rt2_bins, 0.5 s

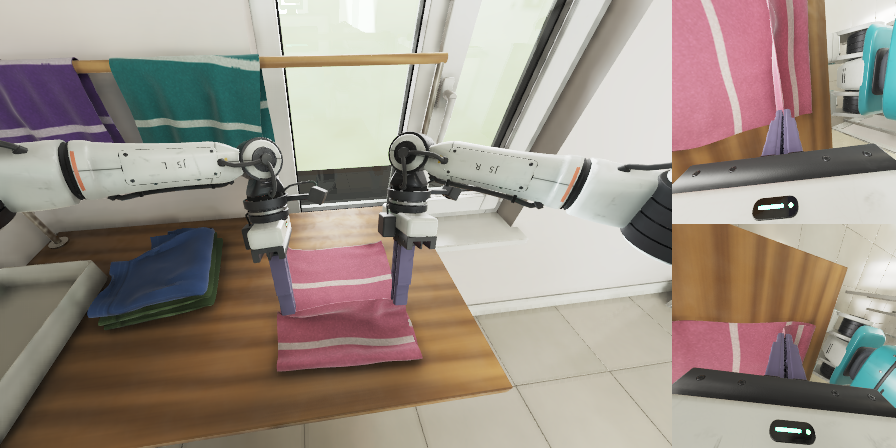R 416 -118 48, -44 2 -90, -89 -13 44, 2. L 396 87 49, -42 -12 -90, -90 -10 44, 2. Base. Head 0 42. Camera 154 0 467, 74 0 -67, 0 -100 0

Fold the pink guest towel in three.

0 140 130 115 128 134 128 221 140 129 114 128 136 128 222 128 128 128 128 128
